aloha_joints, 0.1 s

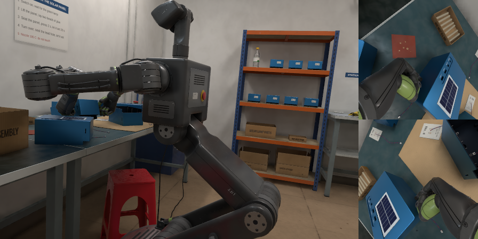R joints 77 45 -76 113 63 -71 155, 522 -81 803, 31 79 -53, 38 -61 -70, 0, tips 21 44 80, 16 54 126, 6 43 75, -10 40 66, -22 39 60. L joints 79 42 -77 111 63 -71 155, 528 63 809, 29 -80 -52, -40 -60 69, 0, tips 21 -44 80, 17 -51 125, 6 -44 74, -10 -40 66, -23 -39 60. Torso joints 226. Base. Camera -435 988 965, 40 -91 -12, -91 -41 7
[1.374, 0.737, -1.351, 1.937, 1.104, -1.236, 2.704, 0.00, 0.021, -0.044, 0.080, 0.017, -0.051, 0.125, 0.006, -0.044, 0.074, -0.010, -0.040, 0.066, -0.023, -0.039, 0.060, 1.339, 0.787, -1.325, 1.974, 1.097, -1.246, 2.703, 0.00, 0.021, 0.044, 0.080, 0.016, 0.054, 0.126, 0.006, 0.043, 0.075, -0.010, 0.040, 0.066, -0.022, 0.039, 0.060, 0.226, 0.000, 0.000, 0.000]

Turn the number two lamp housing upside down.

[1.442, 0.712, -1.302, 1.926, 1.185, -1.304, 2.689, 0.00, 0.022, -0.044, 0.081, 0.018, -0.046, 0.123, 0.006, -0.043, 0.074, -0.010, -0.040, 0.066, -0.022, -0.039, 0.060, 1.407, 0.772, -1.274, 1.968, 1.182, -1.313, 2.685, 0.00, 0.021, 0.044, 0.081, 0.018, 0.044, 0.123, 0.006, 0.043, 0.075, -0.010, 0.039, 0.067, -0.022, 0.039, 0.060, 0.226, 0.000, 0.000, 0.000]
